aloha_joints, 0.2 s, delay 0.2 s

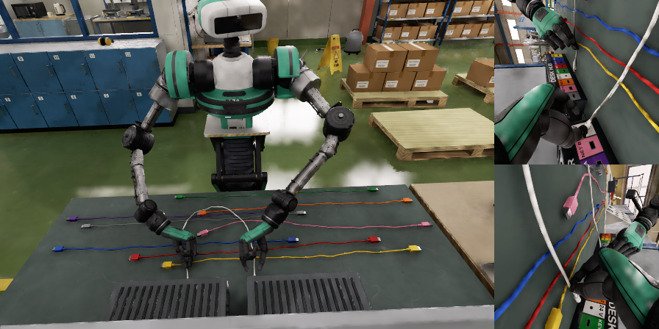R joints 27 40 -41 77 99 -41 -126, 548 -172 14, 69 15 -71, -21 98 1, 0, tips 13 42 125, 17 52 126, 6 44 74, -10 40 66, -21 39 59. L joints 69 33 -97 77 65 -11 -50, 602 43 65, 71 0 -70, 1 100 1, 11, tips 16 -28 124, 15 -65 125, 7 -43 74, -10 -40 66, -21 -39 60. Torso joints 337. Base. Camera 1079 38 795, -81 0 -59, 2 100 -3
[1.200, 0.575, -1.699, 1.352, 1.131, -0.191, -0.868, 0.12, 0.016, -0.028, 0.124, 0.015, -0.065, 0.125, 0.007, -0.043, 0.074, -0.010, -0.040, 0.066, -0.021, -0.039, 0.060, 0.479, 0.690, -0.715, 1.336, 1.719, -0.715, -2.202, 0.00, 0.013, 0.042, 0.125, 0.017, 0.052, 0.126, 0.006, 0.044, 0.074, -0.010, 0.040, 0.066, -0.021, 0.039, 0.059, 0.337, 0.000, 0.000, 0.000]

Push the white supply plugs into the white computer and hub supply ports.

[1.201, 0.573, -1.701, 1.349, 1.134, -0.191, -0.870, 0.12, 0.015, -0.028, 0.124, 0.015, -0.065, 0.125, 0.006, -0.043, 0.074, -0.010, -0.040, 0.066, -0.021, -0.039, 0.060, 0.480, 0.686, -0.715, 1.329, 1.721, -0.717, -2.206, 0.00, 0.016, 0.057, 0.120, 0.020, 0.037, 0.120, 0.006, 0.044, 0.068, -0.010, 0.040, 0.061, -0.021, 0.040, 0.055, 0.337, 0.000, 0.000, 0.000]
